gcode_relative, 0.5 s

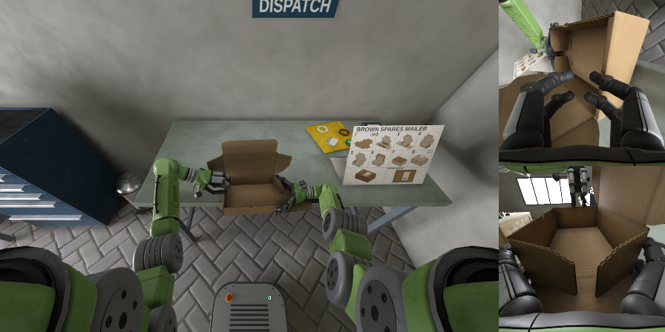R 520 -114 40, 2 100 -8, 100 -2 0, 126, tips 18 -91 134, 18 90 136, -18 90 136, -18 -92 135. L 516 99 105, 4 -83 -56, -2 56 -83, 22, tips 18 18 143, 18 -19 144, -18 -20 144, -18 12 141. Base. Head 0 50. Camera 109 0 733, 64 0 -77, 0 -100 0

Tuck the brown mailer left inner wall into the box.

T1 M100 (thumb) 0.0 -9.6 -6.4
T1 M100 (index) 0.0 17.3 -10.9
T1 M100 (middle) 0.0 17.2 -10.5
T1 M100 (ring) 0.0 -18.6 -11.3
T2 G91 G1 X0.0 Y0.0 Z0.0 A0.0 B0.0 C0.0 S45.2
T2 M100 (thumb) 0.0 4.3 0.7
T2 M100 (index) 0.0 -6.2 1.1
T2 M100 (middle) 0.0 -5.0 0.9
T2 M100 (ring) 0.0 5.2 0.9
